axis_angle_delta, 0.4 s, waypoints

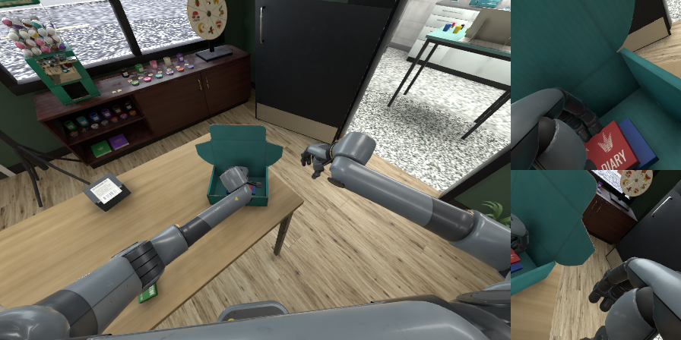R 536 -244 222, 2 1 -100, 98 19 2, 45, tips 17 16 124, 26 78 125, 6 78 125, -15 78 121. L 625 -3 33, 3 -1 -100, -99 14 -3, 53, tips 17 -7 123, 26 -76 125, 6 -76 125, -15 -75 121. Base. Head -6 50. Camera 126 -8 736, 63 -6 -77, -10 -100 0

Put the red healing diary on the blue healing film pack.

right position: -0.1 -0.1 0.0; gripper: 4.5; thumb: 0.0 0.0 0.0; index: 0.1 0.0 0.0; middle: 0.0 0.0 0.0; ring: 0.0 0.0 0.0
left position: 0.0 0.0 0.0; gripper: 5.5; thumb: 0.0 0.1 0.0; index: 0.0 -0.2 0.0; middle: 0.0 -0.2 0.0; ring: 0.0 -0.1 0.0
base: 0.0 0.0 0.0
